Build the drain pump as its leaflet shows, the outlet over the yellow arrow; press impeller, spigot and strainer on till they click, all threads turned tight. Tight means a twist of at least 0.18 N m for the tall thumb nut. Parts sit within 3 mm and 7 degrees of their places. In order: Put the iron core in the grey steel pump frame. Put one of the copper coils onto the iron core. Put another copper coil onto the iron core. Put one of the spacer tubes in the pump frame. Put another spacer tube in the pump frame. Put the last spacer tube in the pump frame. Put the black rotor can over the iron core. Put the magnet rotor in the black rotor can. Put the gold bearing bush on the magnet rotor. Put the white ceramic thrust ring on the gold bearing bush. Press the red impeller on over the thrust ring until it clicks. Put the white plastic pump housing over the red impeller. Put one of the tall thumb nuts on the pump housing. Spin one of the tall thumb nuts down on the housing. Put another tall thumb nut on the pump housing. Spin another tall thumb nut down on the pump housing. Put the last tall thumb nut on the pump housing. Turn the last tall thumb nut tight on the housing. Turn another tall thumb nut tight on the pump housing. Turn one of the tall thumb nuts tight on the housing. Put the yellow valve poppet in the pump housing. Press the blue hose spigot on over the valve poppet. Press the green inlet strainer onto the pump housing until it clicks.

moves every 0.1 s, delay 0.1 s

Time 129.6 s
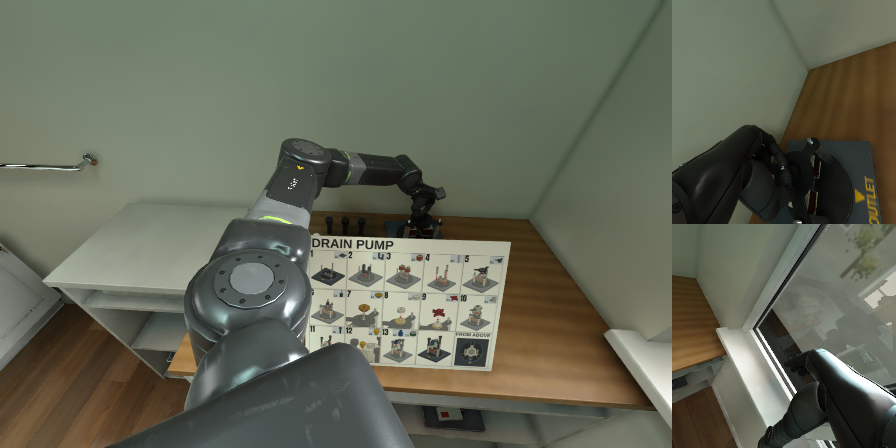C541 R624544227500600500591500542096t515488623i521606624m504606625r487607622l472604602e601536148 L570634416506600502423506436000t518465606i519448608m506456564r490458557l478459552e484563362 E565541

L499500499
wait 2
Lt500498500i500502499
Lt500499500i500500501
Lt500501500i500499500
Lt500502500i500498500
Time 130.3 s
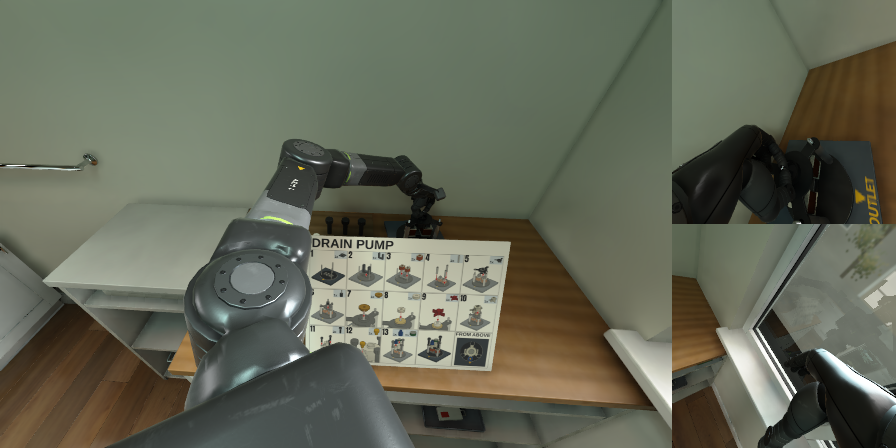C541 R624544227500600500591500542096t515488623i521606624m504606625r487607622l472604602e601536148 L570634416506600502423506436000t518465606i519448608m506456564r490458557l478459552e484563362 E565541

Lt500503500i500498499
Lt500504501i500497500
Lt500505500i499492500m500501504r500501502l500501502
Lt500502500m500500506r500502504l500500503
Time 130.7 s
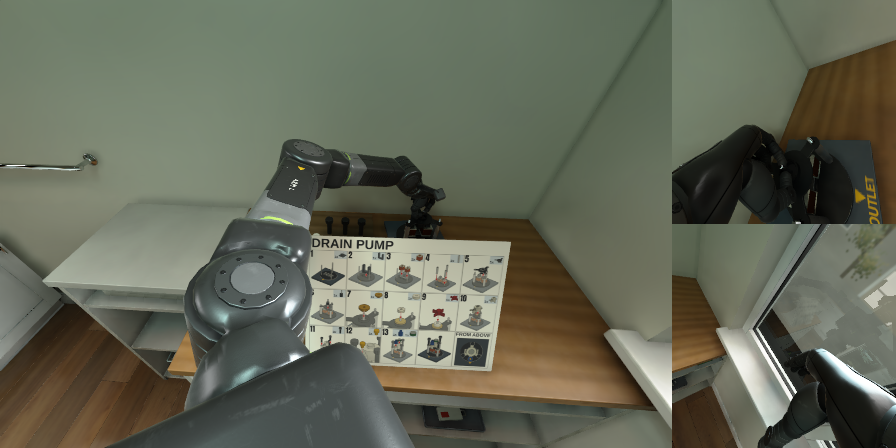C541 R624544227500600500591500542096t515488623i521606624m504606625r487607622l472604602e601536148 L570635416505600502423506436002t518468606i519445607m506456564r490458557l478459552e484563362 E565541

Lt500499500m500501507r500502504l500501504
Li499498500m500500506r500502504l500500503
L499489499r500501503
L498472499l500500502
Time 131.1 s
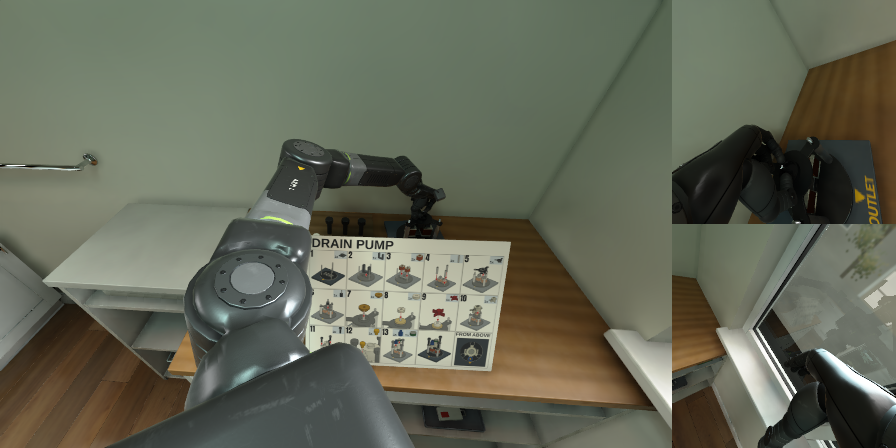C541 R624544227500600500591500542096t515488623i521606624m504606625r487607622l472604602e601536148 L570635416506600502423506436007t518469607i518438608m506457572r490460562l478460556e484563362 E565541

L487466498m500500501r500500502
L468475497500499500500
L450492497500498501500m500500501l501500501
L443503498499498501500r500499501
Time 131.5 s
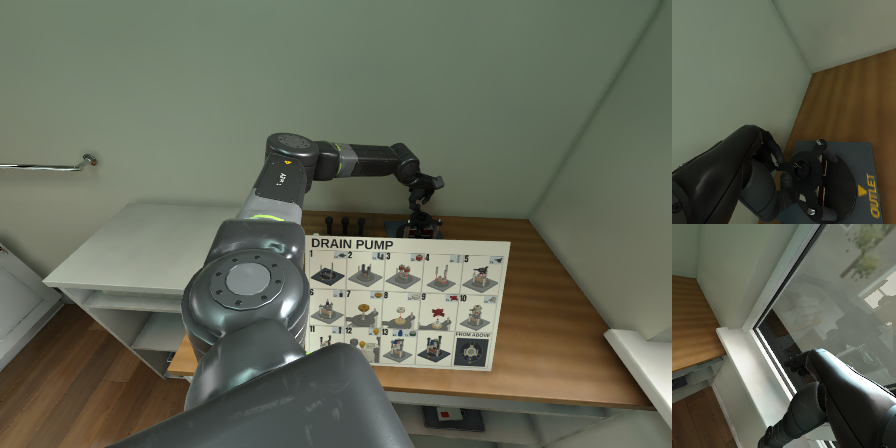C541 R624544227500600500591500542096t515488623i521606624m504606625r487607622l472604602e600536148 L564625416506600503424506436007t518469607i518438608m506457574r490461565l478460558e476559362 E565541

L442508497499498501500r500499501l500501501
L442509497499498500500l500501501
L442510497499498500500
L443509497500498501500
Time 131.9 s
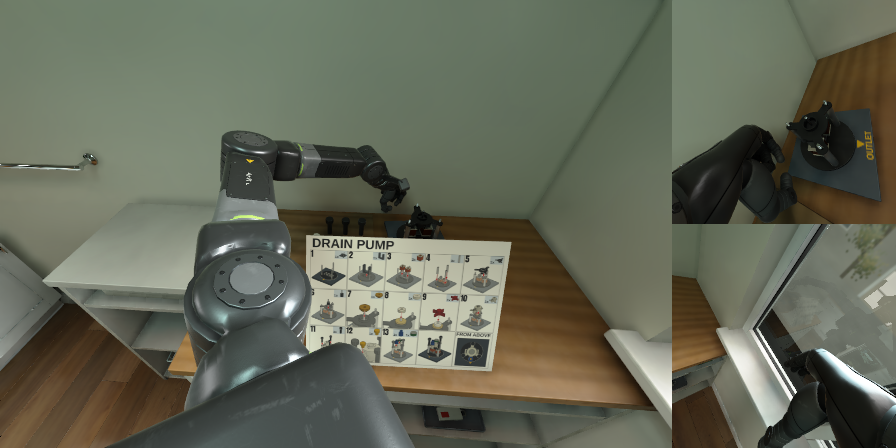C541 R624544227500600500591500542096t515488623i521606624m504606625r487607622l472604602e601536148 L542628415505600502426505433007t518469607i518438608m506457574r490460566l478460559e458557359 E565541

L442509497500498501500
Re500500500 L442509497499498501500e465495483
L442510498499498501500e467497482
L444510497499498500500
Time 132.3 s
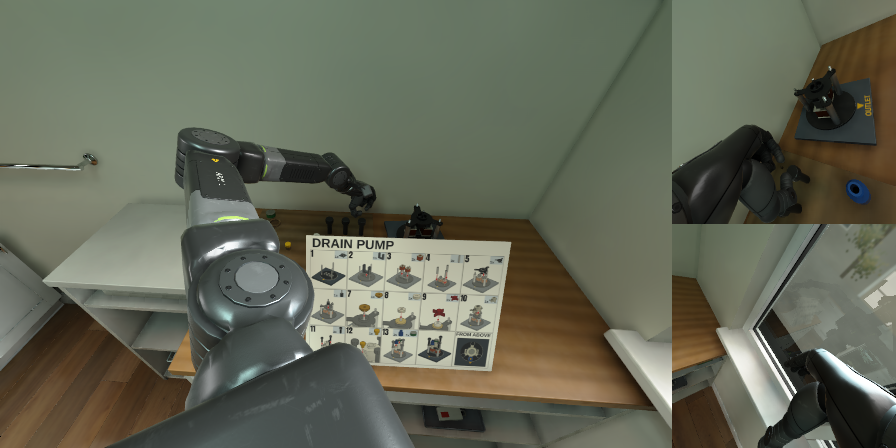C541 R624544227500600500591500542096t515488623i521606624m504606625r487607622l472604602e601536148 L516632415503600502428504431007t518469607i518438608m506457574r490460566l478461559e439554351 E565541

L443510498500498501500
L442509498500498501500
L443509498500498501500
L443509498499498501500
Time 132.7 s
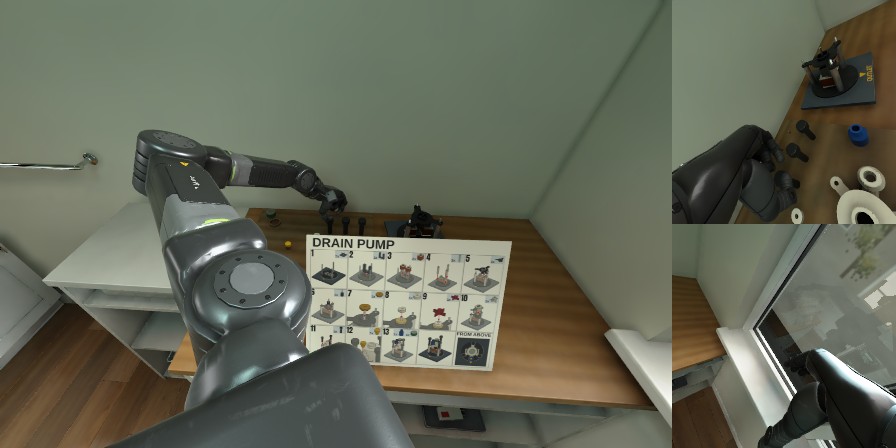C541 R624544227500600500591500542096t515488623i521606624m504606625r487607622l472604602e601536148 L496636414503600501429503429007t518469607i518438608m506457574r490460566l478461559e432552346 E565541

L443509497499498501500e475512478
Re500499501 L443509497500498501500e476517476
L443510498500498501500
L443510498500498501500
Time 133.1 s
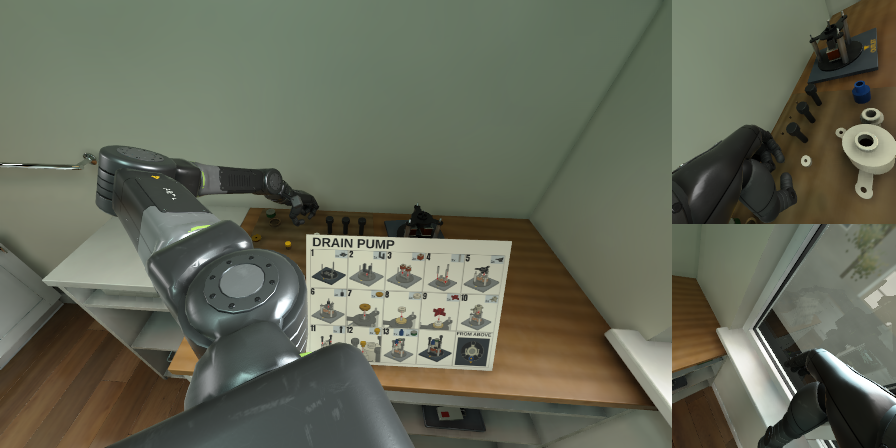C541 R624543227500600500591500542096t515488623i521606624m504606625r487607622l472604602e601535148 L470640414502600501432502427007t518469607i518438608m506457574r490460566l478461559e420558335 E565541

L443510498500498501500
L443509498500498501500
L445509498499498501500
L447509498499498501500
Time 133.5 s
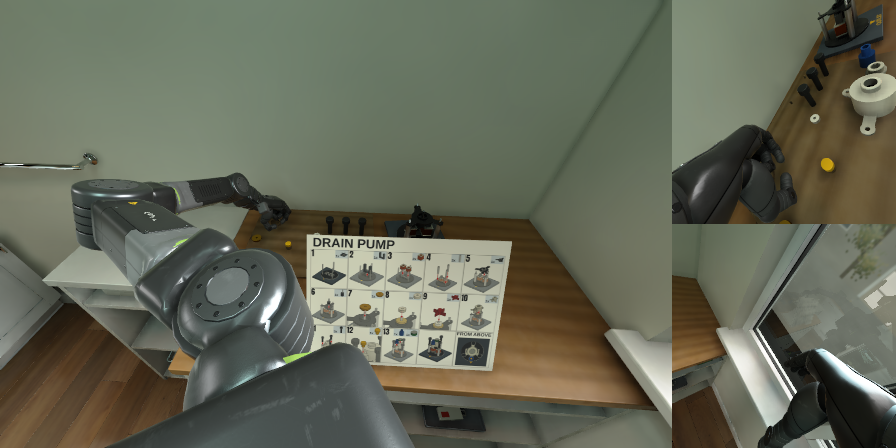C541 R624544227500600500591500542096t515488623i521606624m504606625r487607622l472604602e602535148 L450644413501600501434501425007t518469607i518438608m506457574r490460566l478461559e416564328 E565541

L457512498500498501500
L473518499
L489518499
L498510500
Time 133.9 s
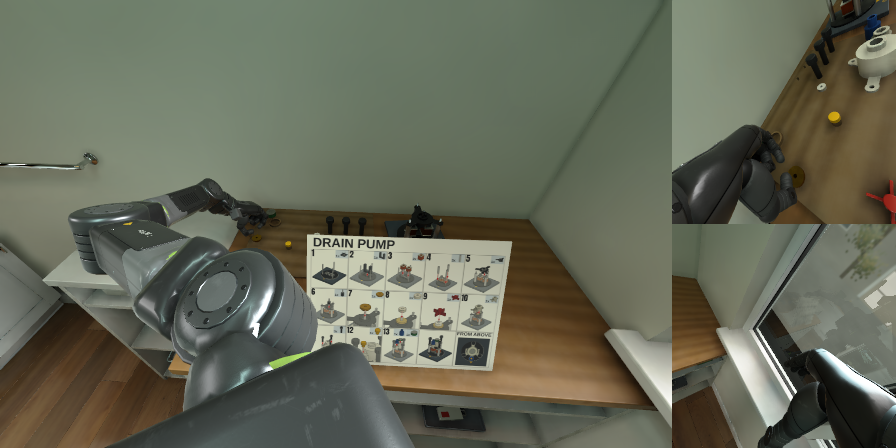C541 R624543227500600500591500542096t515488623i521606624m504606625r487607622l472604602e602536148 L432651413501600500435501424007t518469607i518438608m506457574r490460566l478461559e416574325 E565541

hold
hold
L501498499
hold
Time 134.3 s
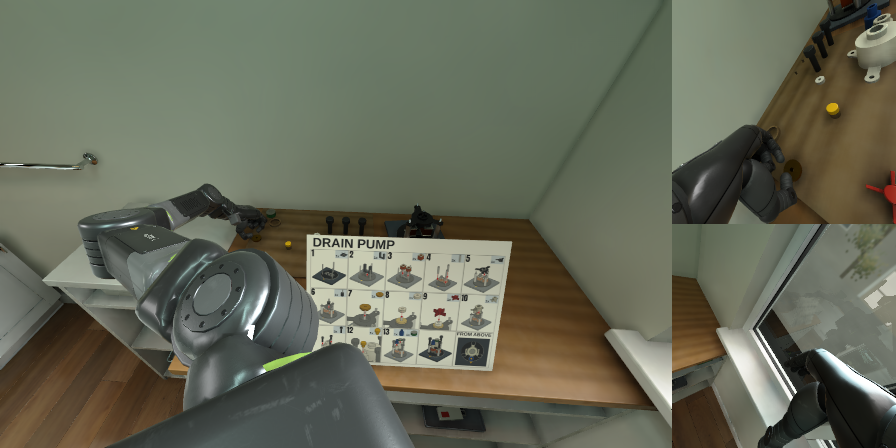C541 R624544227500600500591500542096t515488623i521606624m504606625r487607622l472604602e601536148 L432653413500600500435500424007t518469607i518438608m506457574r490460566l478461559e416574325 E565541

hold
hold
L502499501
hold
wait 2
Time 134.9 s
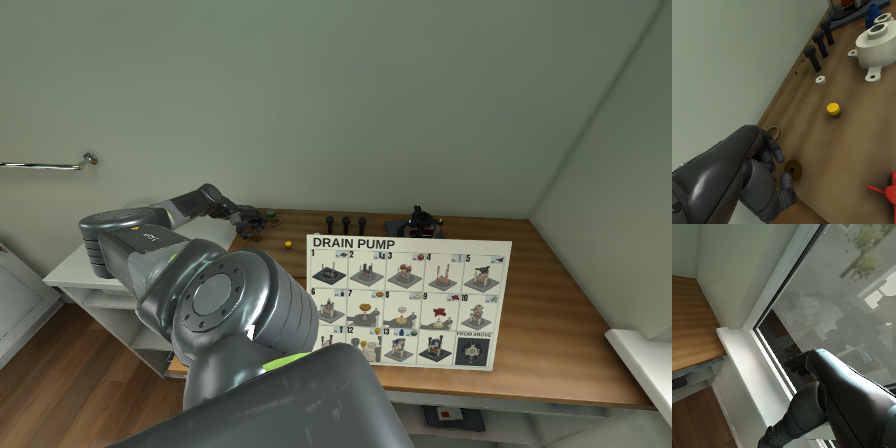C541 R624544227500600500591500542096t515488623i521606624m504606625r487607622l472604602e602535148 L432653413500600500435500424007t518469607i518438608m506457574r490460566l478461559e416574326 E565541

L501502500t500503500i500497500
L501507500t499508500i499492500
L502510499t499512501i499487500
L502510499t498511501i498489500
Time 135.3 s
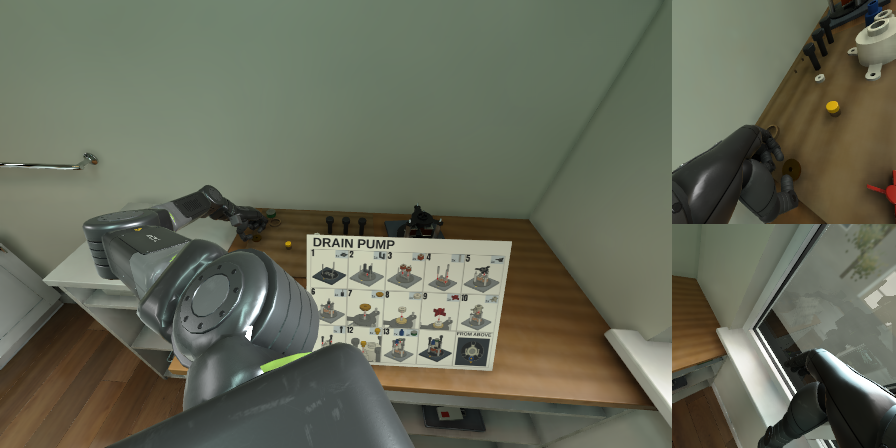C541 R624544227500600500591500542096t515488623i521606624m504606625r487607622l472604602e602536148 L432656413500600500435500424017t517476607i517430608m506457574r490460566l478461559e417576326 E565541

L501509499t498507500
L501508500t499503499
L501505500t500501499
hold
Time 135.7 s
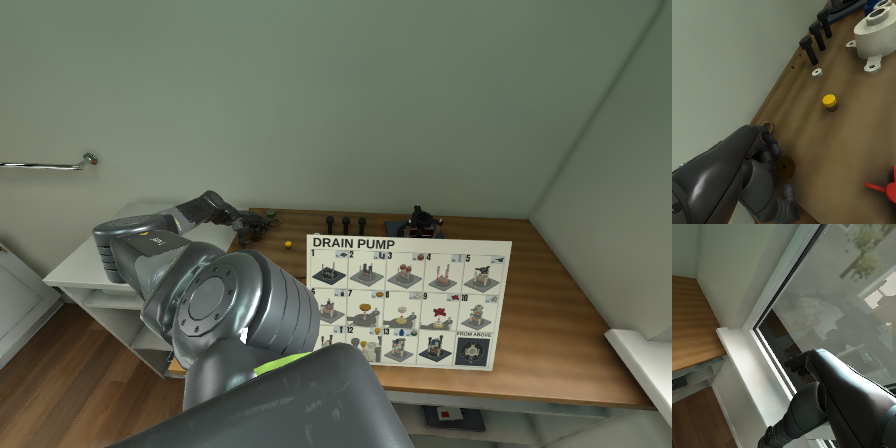C541 R624544227500600500591500542096t515488623i521606624m504606625r487607622l472604602e602536148 L432659413500600500435500424027t516482607i516424608m506457574r490460566l478461559e418579327 E565541

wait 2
Lt501495500i501505500
hold
Li501505500
Li500505500
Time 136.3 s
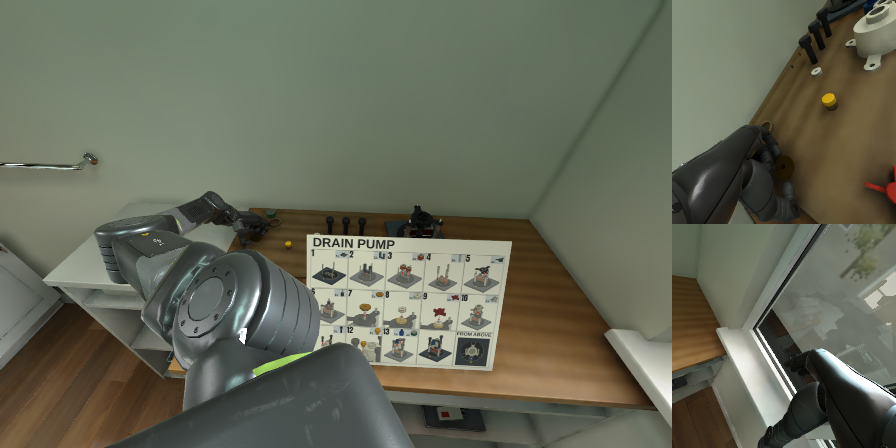C541 R624544227500600500591500542096t515488623i521606624m504606625r487607622l472604602e602536148 L432659413500600500435500424021t517478606i517428608m506457574r490460566l478461559e418579327 E565541

Lt500499500i500505500
Lt500499500i500505500
Lt501497500i501505500
Lt500497500i500501500
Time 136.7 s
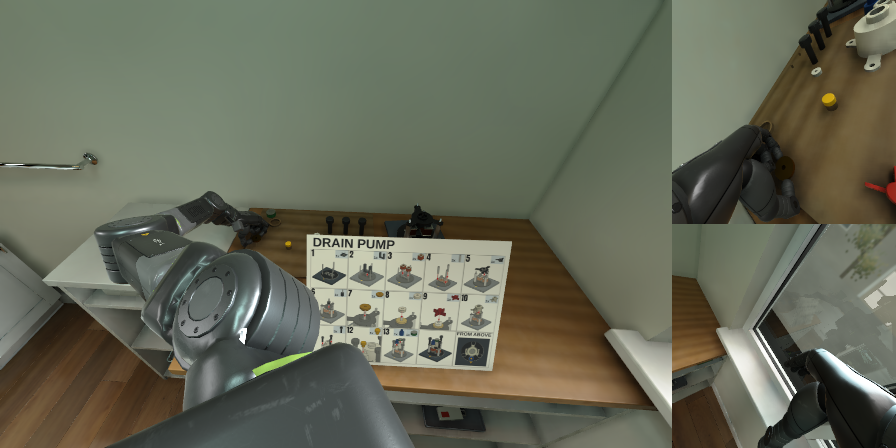C541 R624544227500600500591500542096t515488623i521606624m504606625r487607622l472604602e602535148 L432659413500600500435500424017t517477607i517433608m506457574r490460566l478461559e418579327 E565541

Lt500498499i500502499m500500499
Lt500497499i501504498m500500497r500500497l501500498
Li501504498
Lt500496499i501505498m500500497r500500497l501500497
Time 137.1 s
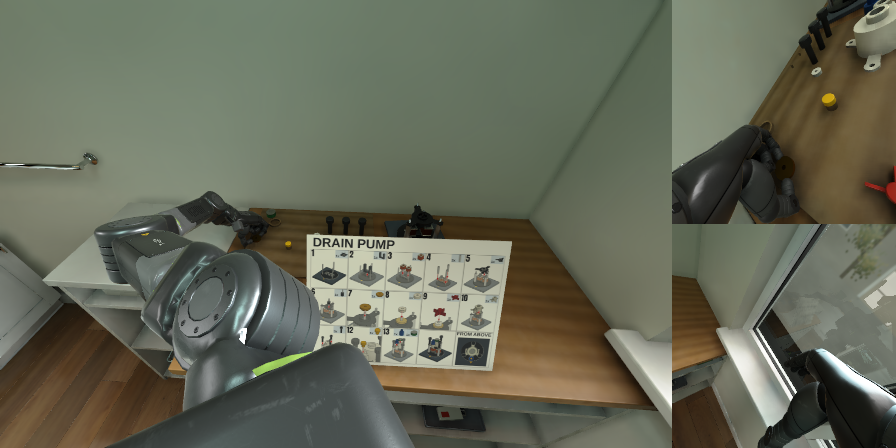C541 R624544227500600500591500542096t515488623i521606624m504606625r487607622l472604602e602536148 L432659413500600500435500424016t517476606i517433608m506457573r490460565l478460559e418579327 E565541

L501490499m500500497r500500497
L502474499m500500497l500500498
L511464499500501500500m500500497r500500497l500500498e490471499
L527465500500503500500
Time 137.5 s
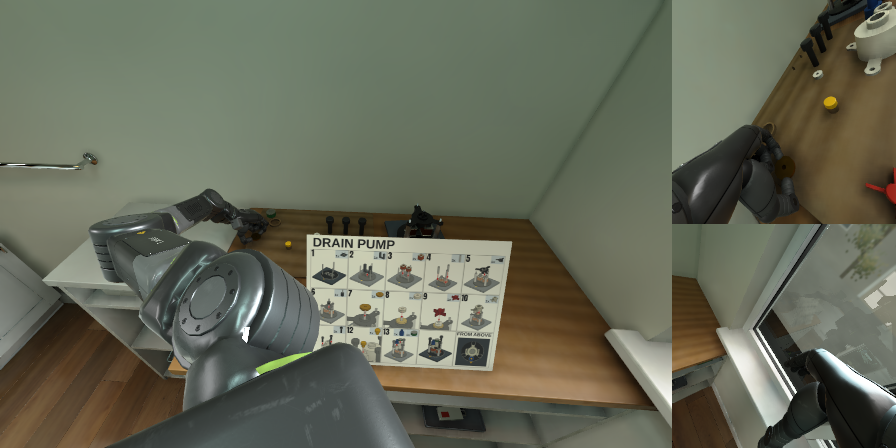C541 R624544227500600500591500542096t515488623i521606624m504606625r487607622l472604602e602535148 L432654413500600501435500424015t517475607i518433608m506456569r490460561l479460555e415573325 E565541

L543473501500504500500m500500497r500499497l500499498
L553482501500505500500
L556487500499506500500
L556489501499506500500m500499499r500499499l500499499
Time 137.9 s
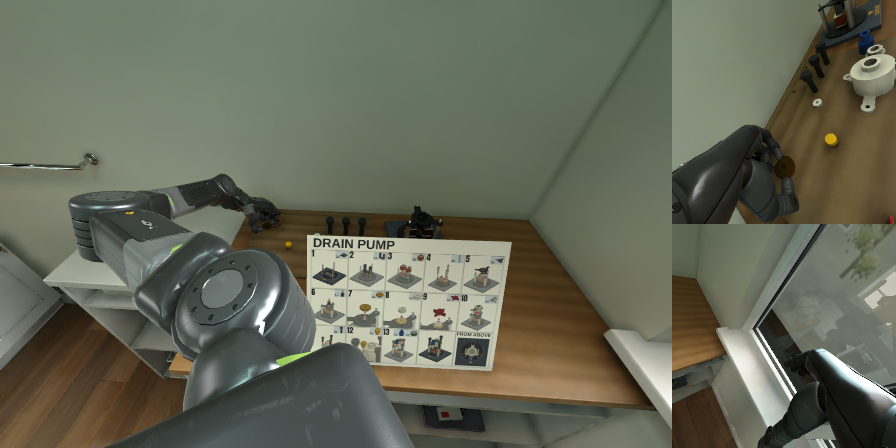C541 R624544227500600500591500542096t515488623i521606624m504606625r487607622l472604602e602536148 L446645414500600501432500427015t517475607i517433608m506456566r490459559l478459553e415566328 E565541

L555489501500506500500
L555489500500506500500
L556488500500506500500
L556488500500506500500
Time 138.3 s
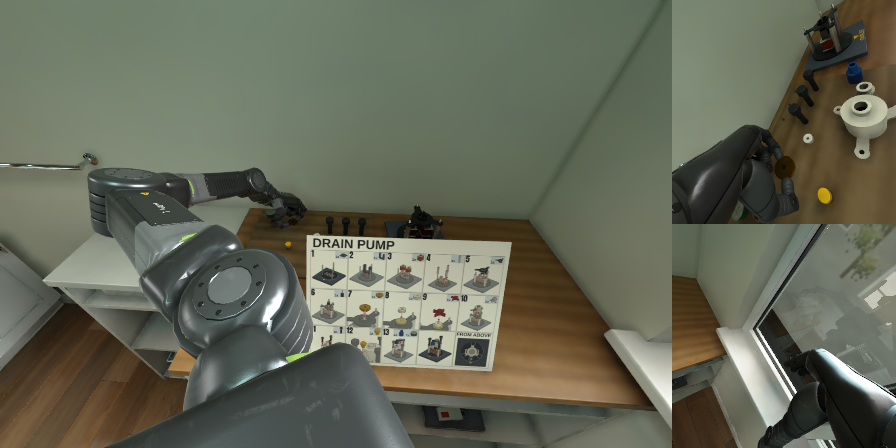C541 R624544227500600500591500542096t515488623i521606624m504606625r487607622l472604602e601536148 L470641414500600500425500433015t517475607i517433608m506456565r490458558l478459552e422559337 E565541

L556488501500506500500
L556488501500506500500
L556489501500506500500
L555489500500506500500
